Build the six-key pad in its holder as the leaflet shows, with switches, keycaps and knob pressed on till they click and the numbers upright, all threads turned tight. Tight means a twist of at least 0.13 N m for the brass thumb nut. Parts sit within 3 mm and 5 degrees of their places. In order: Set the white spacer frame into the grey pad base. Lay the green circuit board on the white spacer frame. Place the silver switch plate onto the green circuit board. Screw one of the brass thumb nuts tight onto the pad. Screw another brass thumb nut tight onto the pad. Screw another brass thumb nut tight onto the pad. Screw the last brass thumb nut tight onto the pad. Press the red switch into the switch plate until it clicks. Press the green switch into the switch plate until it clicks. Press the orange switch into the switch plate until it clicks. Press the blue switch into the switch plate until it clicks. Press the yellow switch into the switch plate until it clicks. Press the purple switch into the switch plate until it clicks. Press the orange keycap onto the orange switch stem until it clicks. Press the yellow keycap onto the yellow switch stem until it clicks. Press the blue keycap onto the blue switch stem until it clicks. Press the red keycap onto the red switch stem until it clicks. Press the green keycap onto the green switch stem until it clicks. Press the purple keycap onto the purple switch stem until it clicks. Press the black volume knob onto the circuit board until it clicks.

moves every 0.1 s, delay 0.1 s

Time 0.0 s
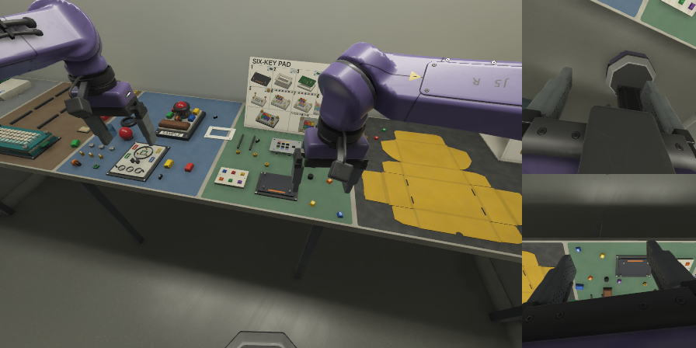C548 R530588320500600500400500502094e601528275 L423582349500600500600500498094e393528270

hold
B504500498
B513500495
B527500489
B540499483
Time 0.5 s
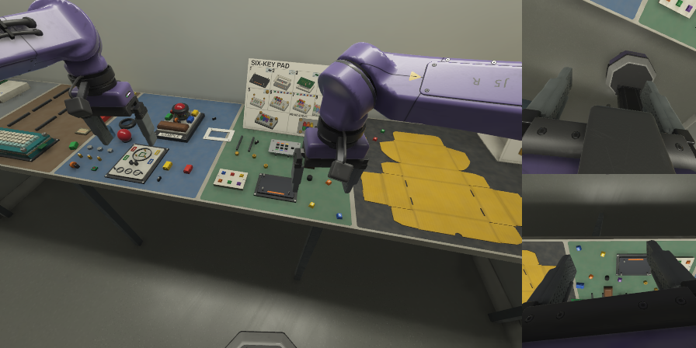C548 R530588320500600501400500502094e601528277 L423582349500600501600500498094e393528272

B551499478
R502502505 B558499477
B563499476
B565498473
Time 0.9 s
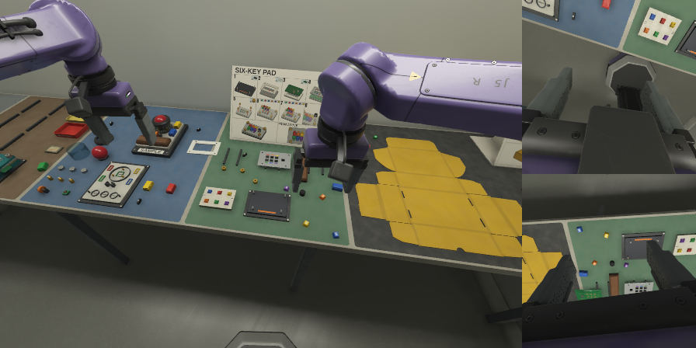C548 R530588320500600500400500502094e601528275 L423582349500600500600500498094e393528270

L501499499 B564498473
B559499477
B552499481
B542499483
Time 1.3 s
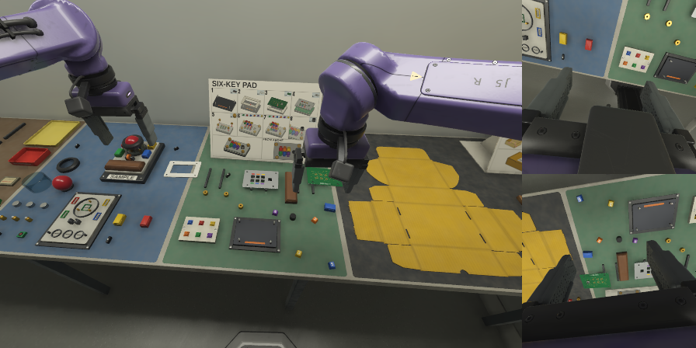C548 R530588319500600500400500502094e600528272 L423582348500600500600500498094e392527266

L499498496 B530499487
R499499496 B516500494
hold
hold
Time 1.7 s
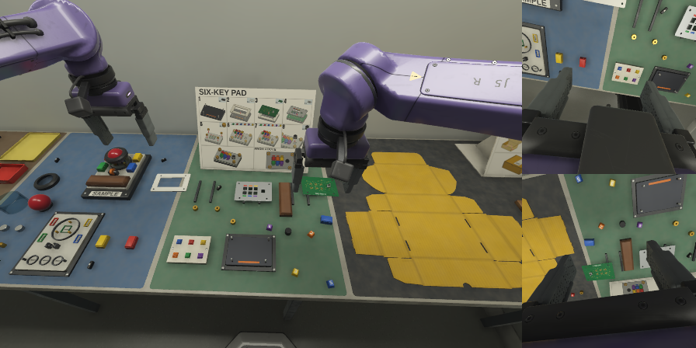C548 R530589319500600500400500502094e600528274 L423582348500600500600500498094e393527269

R499498497
hold
hold
L499510507500492500500
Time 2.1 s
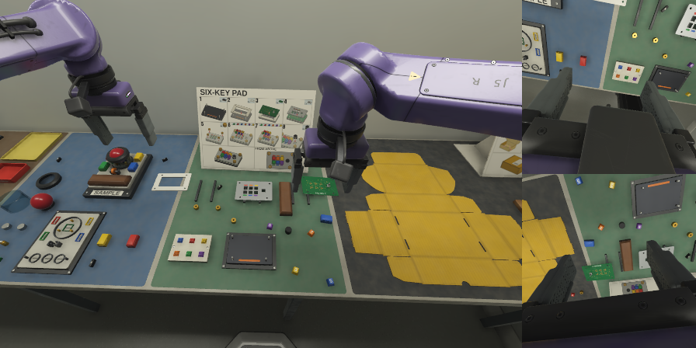C548 R530588320500600500400500502094e601528275 L423582348500600500600500498094e393528270

L498521510500483500500
L495538518500470500500
L494552526500459500500e513508524
L493565534500450500500e518512532
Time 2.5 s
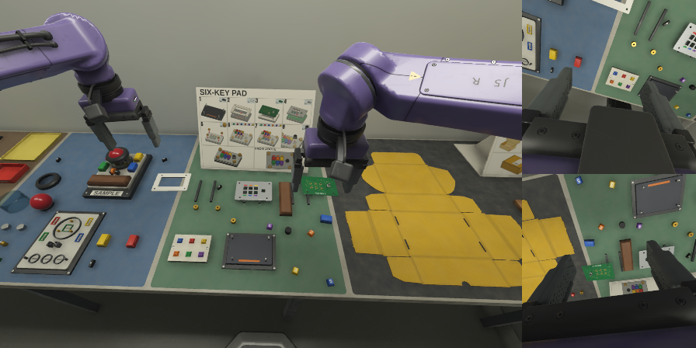C548 R530588320500600500400500502094e601528275 L422591353500600500597500524094e395528275

L492572538500444500500e522517538
L491576540501440500500e526522542
L491577539501437501500e528528544
L491574537501435501500
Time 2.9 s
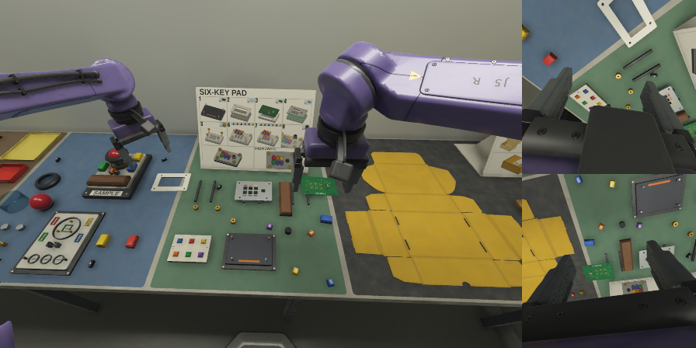C548 R530588320500600500400500502094e601528275 L420611364500600499571501571094e401532284

L492570535501436501500
L493561530501447500500
L495553525502460500500
L496543518502477500500
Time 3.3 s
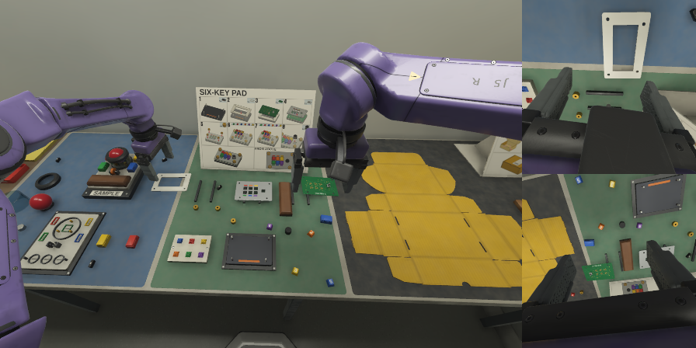C548 R530588320500600500400500502094e601528275 L417635375500600499509501600094e412546299

L497535513501488500500
L499522508
L500512504
hold
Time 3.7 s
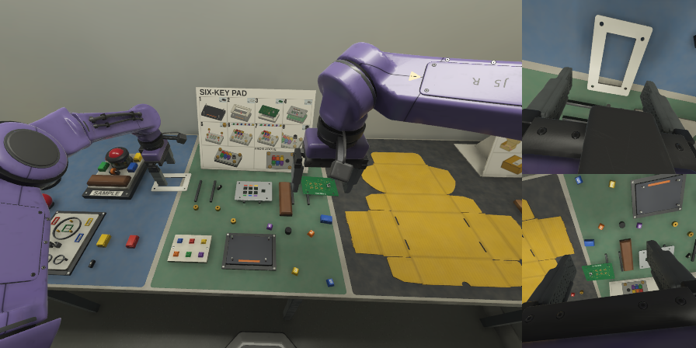C548 R530588320500600500400500502094e601528275 L417644378500600499498501600094e415553303

hold
hold
hold
hold
L499507502
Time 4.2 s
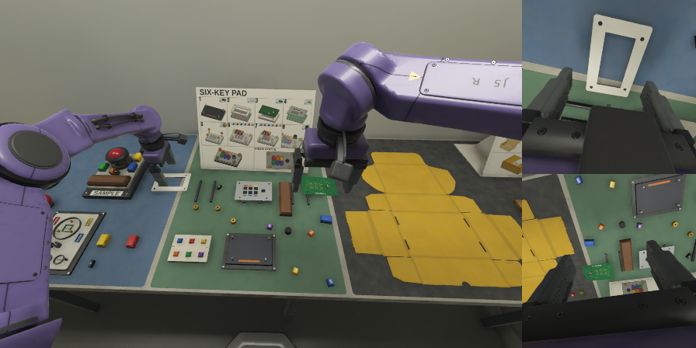C548 R530588320500600500400500502094e601528275 L417644378500600499498501600094e415553303

L498515503501501500500
L497524504
L496528504
L497527504501501500500
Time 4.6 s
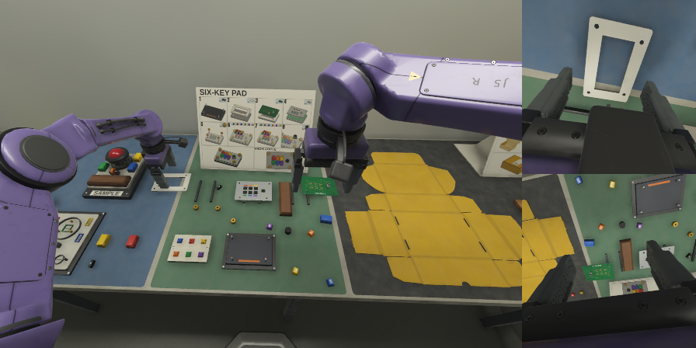C548 R530588320500600500400500502094e601528275 L416650380500600500499500600094e415558304

L498523503
L499519502
L499516501
L499511500
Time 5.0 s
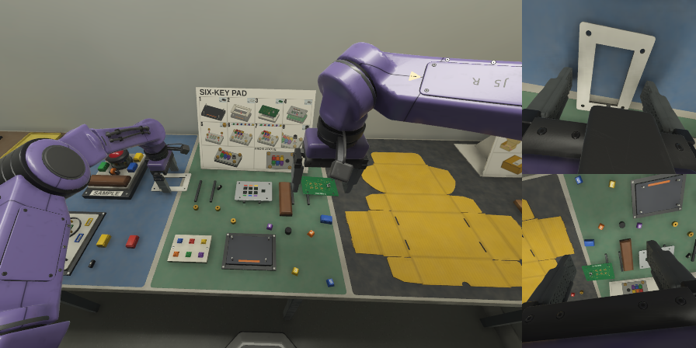C548 R530588320500600500400500502094e601528275 L415656380500600501500499600094e416562305

hold
hold
L500501500500500501494
hold
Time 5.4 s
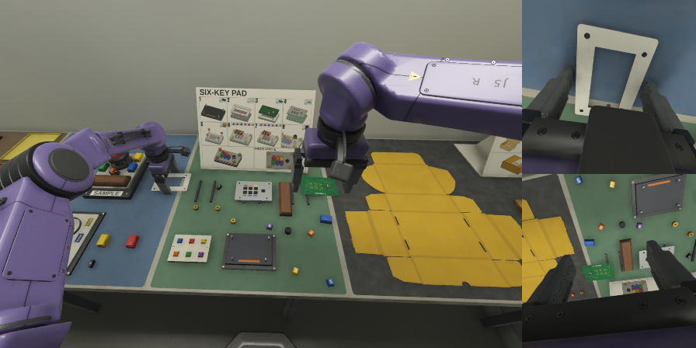C548 R530588320500600500400500502094e601528275 L415658380500600500500500600089e416564306

hold
hold
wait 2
L500501501500500500489
hold
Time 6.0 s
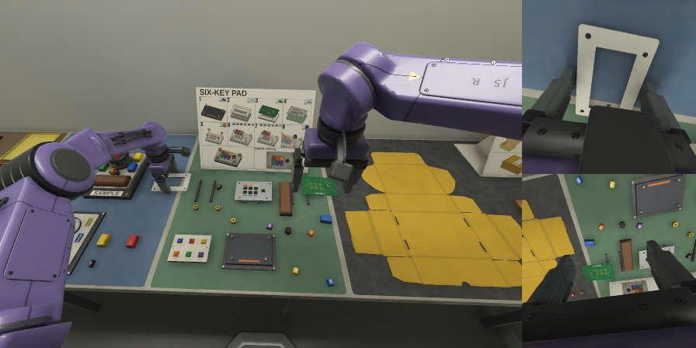C548 R530588320500600500400500502094e601528275 L415658380499600500500500600088e417564306

hold
hold
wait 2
R505502499500509500500 L500491500501500500490e493494498
R510505497500520500500 L502479500e493485496
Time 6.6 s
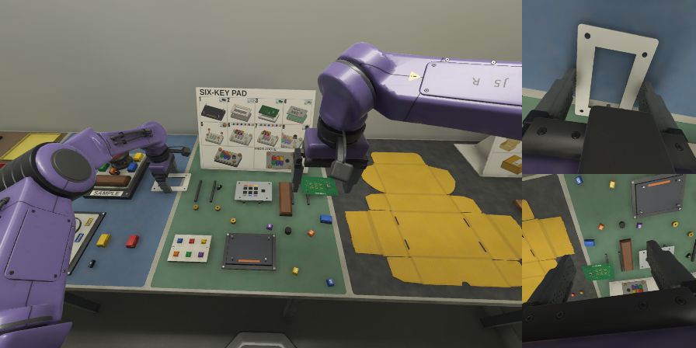C548 R530588320500600500400500504094e601528275 L415658380499600500500500600083e416564306

R519509495500537500500 L510464496
R526511493500550500500 L521455490500503500500
R533513491500561500500 L529459485500519500500
R537515490500567500500 L533469483499538500500
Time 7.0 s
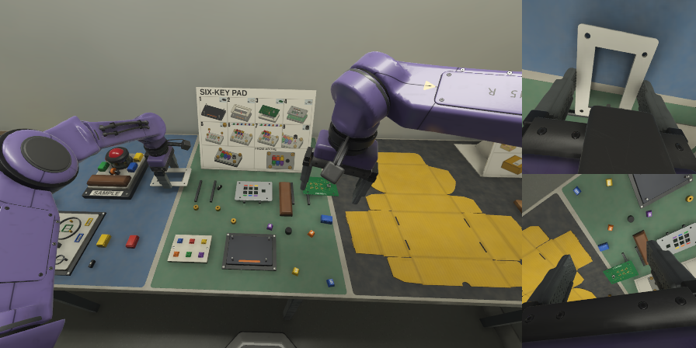C548 R536591318500600500409500541094e605529272 L419648379500600501501499600083e415557304

R538516491500571500500 L536480482499555500500
R537516491500573500500 L538487481499564500500e493486492
R537516491500573499500 L542492479499568500500e492490493
R537516490500573499500 L546495477499569500500e493494495
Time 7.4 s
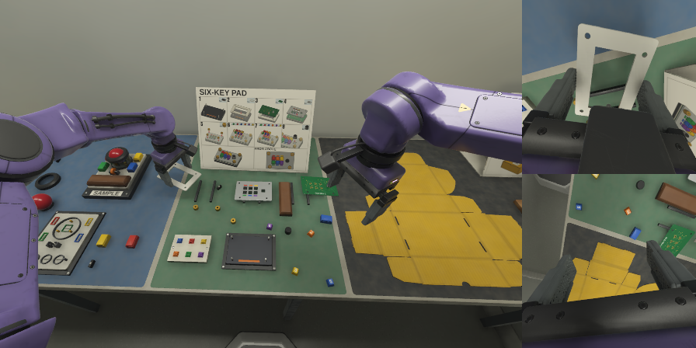C548 R549596315500600500473500596094e616535264 L432641372500600500563500578083e413547300

R538516489500573500500 L551496476500569500500e496496497
R538517490500573500500 L553498475500569500500e499498499
R538517490500573500500 L554499474500569500500e501501501
R537517490499573499500 L554500474500570500500e504503503
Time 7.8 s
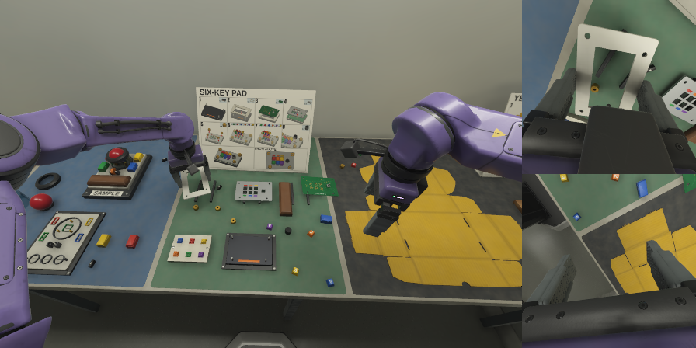C548 R560601312500600500541500591094e622541258 L446640366500600501597500522083e412546299

R537516490499573499500e522541477 L554501474500570500500e505506504
R537516490500573499500 L553501474500570500500e507508506
R538516491500573499500 L551500475500569500500e508510507
R538516491500574499500 L548501477500569500500e509512508
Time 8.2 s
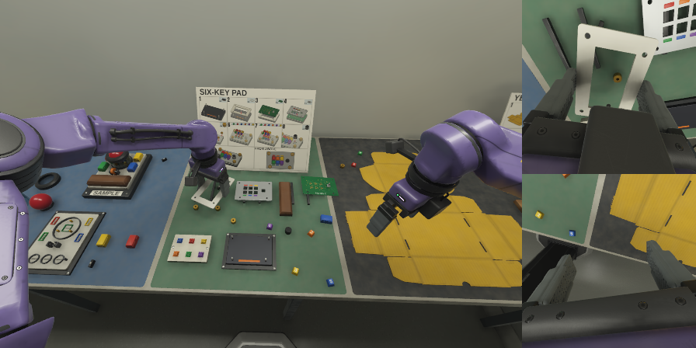C548 R571606309500600500594500534094e629553250 L463640358500600501586501448083e414547300

R538517490500574500500 L543502479500569500500e508513508
R537516490500574500500 L539503481500567500500e509515509
R537517490499573499500 L535504483500556500500e510514508
R538516490499573499500e500546475 L533506484500543500500e513512508
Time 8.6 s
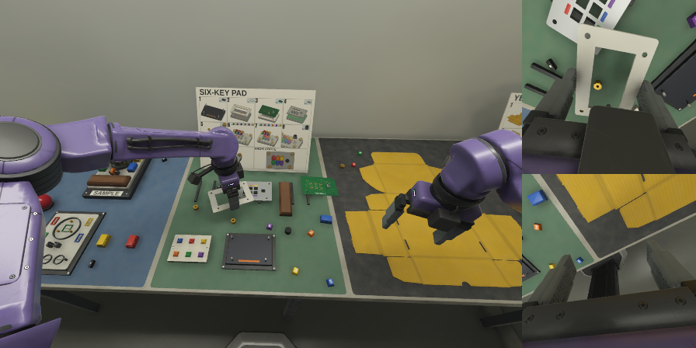C548 R585612306499600500585501447094e634574239 L478641350500600501520501402083e417552303

R539517490499573499500 L528510486500526500500e514510507
R539516490499574499500 L524513488e514508506
R539516490499574499500 L515512492
R538516490499573499500
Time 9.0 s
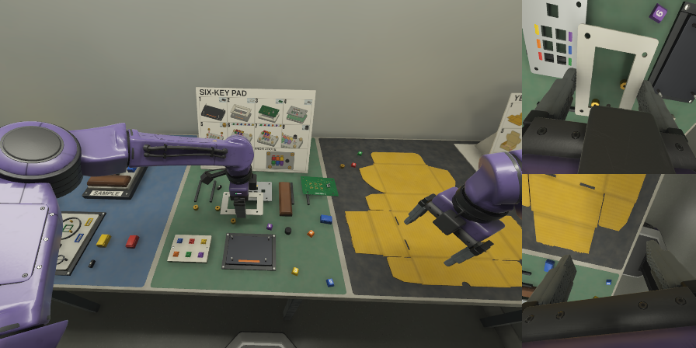C548 R597617303499600500521500402094e632587231 L486645346500600501498501400083e421555305

R537516491500570499500
R534514491500564499500
R528511493500553499500e494513483
R521509494499540499500
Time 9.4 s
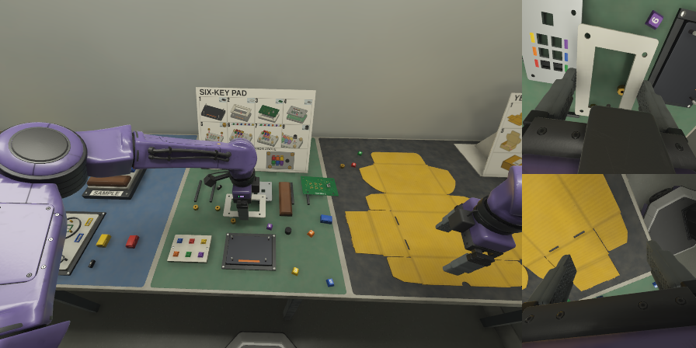C548 R607622300499600500452500412094e630596224 L487646346500600501498501400083e422555306

R513505497499525499500
L500500500
hold
R501500500500501500500
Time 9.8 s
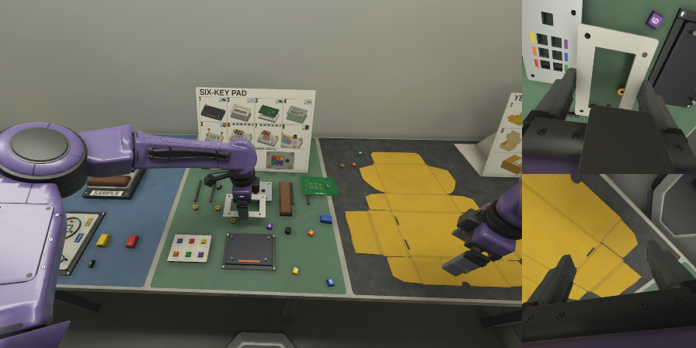C548 R611623300500600500434500425094e629596223 L487646346500600501498501400083e422555306

hold
hold
L501500490
L503500479
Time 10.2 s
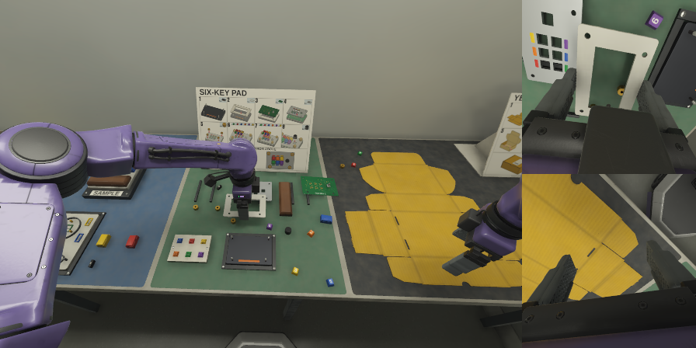C548 R611623300500600500434500425094e629596223 L487646346500600501498501400083e422555305

L505501464
L507502452e495488495
L507503443499501500500e496487495
L508503440e498487495
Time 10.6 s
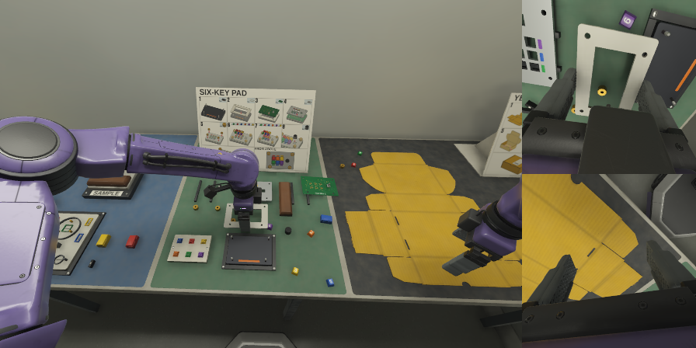C548 R611624300500600500434500425094e629596223 L489646333500600501497501400083e420551304

L507503445e501488496
L506504454e504490497
L504508468e505497500
L502511479e505502502
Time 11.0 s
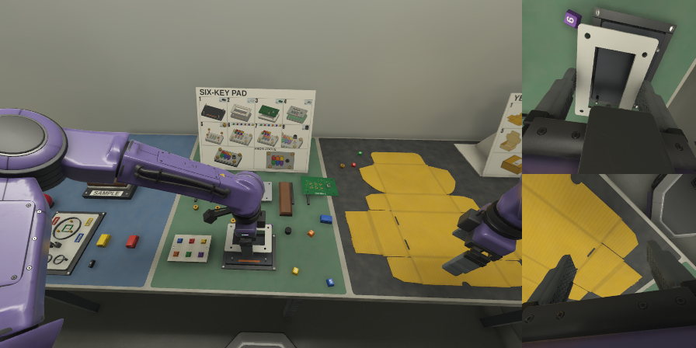C548 R611624300500600500434500425094e629596223 L491648317500600500497500400083e421548303

L501512489
L500512495
hold
hold
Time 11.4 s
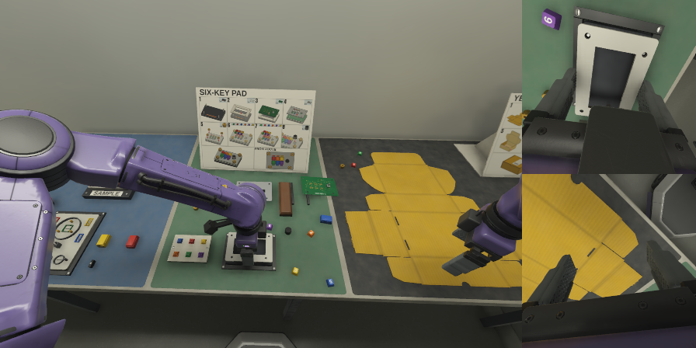C548 R611624300500600500434500425094e629597223 L491651314500600500497500400083e422549304

hold
hold
L500504501
L500507501
L500507500
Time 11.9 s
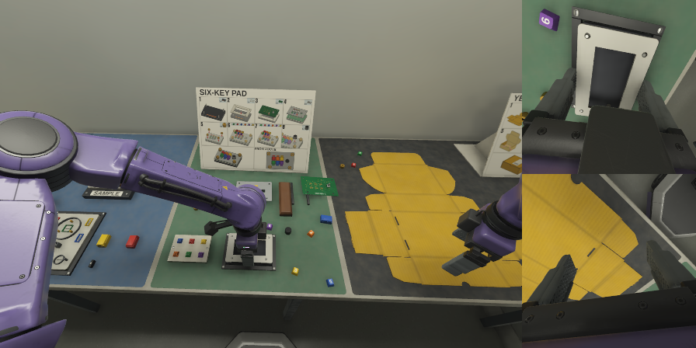C548 R611624300500600500434500425094e629597223 L491653314500600500497500400083e423550304

hold
hold
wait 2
L500503500
L500506500
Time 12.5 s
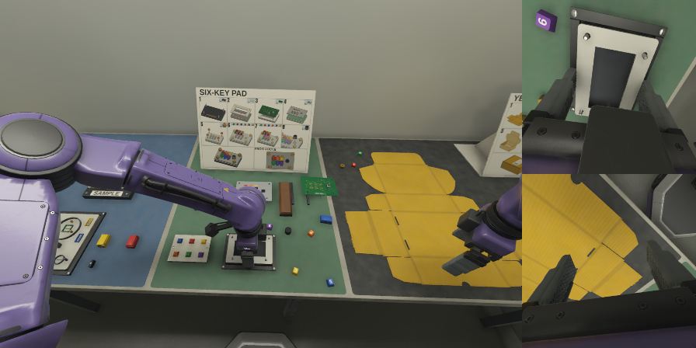C548 R611624300500600500434500425094e629597223 L491654314500600500497500400083e423551304

L500507500
L500504500500500500511
hold
L500498500
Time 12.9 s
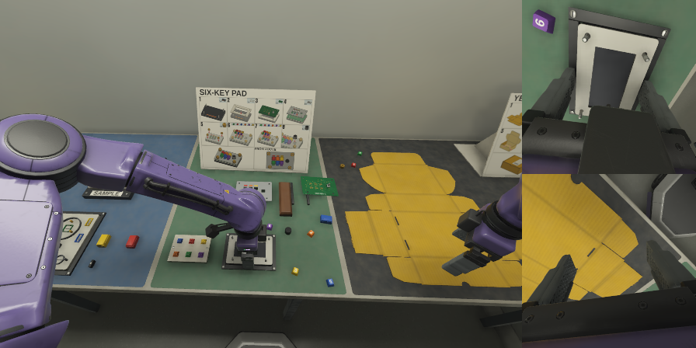C548 R611624300500600500434500425094e629597223 L491656314500600500497500400094e424552305

L500489500
L500479500
L500471500e492487493
L500470500
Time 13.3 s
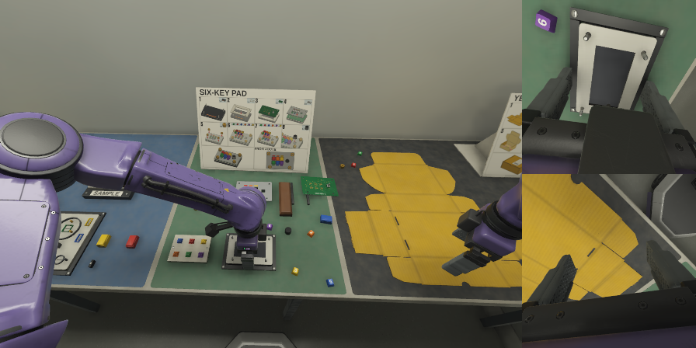C548 R611624300500600500434500425094e629597223 L491652314500600500497500400094e422549303

L499478500
hold
hold
hold
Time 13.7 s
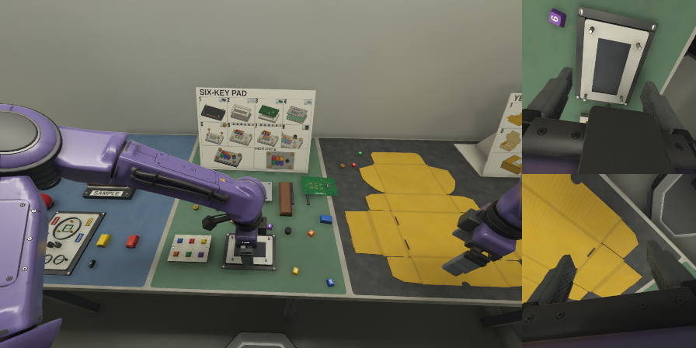C548 R611624300500600500434500425094e629597223 L491645314500600500497500400094e421546302

hold
R495501506500491500500 L496491499
R489503513500480500500 L489484498500499500500
R481505524500464500500 L469480497500495500500
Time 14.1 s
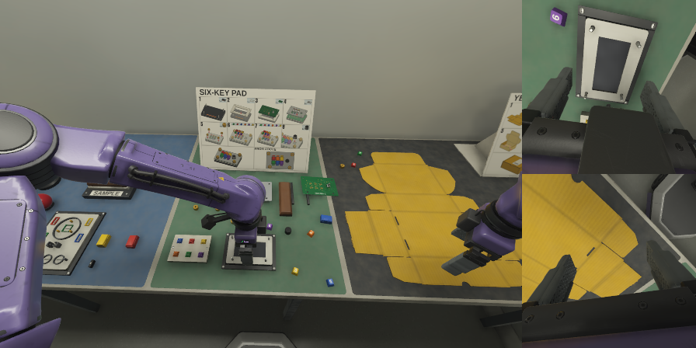C548 R610624301500600500440500420094e630596224 L490643314500600500497500400094e419545301

R475507533500451500500 L449481495500491500500e451487473
R469509541500440500500e512444541 L430482494500486500500e435491462
R465509545501433500500e508423549 L419483492500482500500e426496451
R462510548501430501500e499413555 L413484491500481500500e424504441
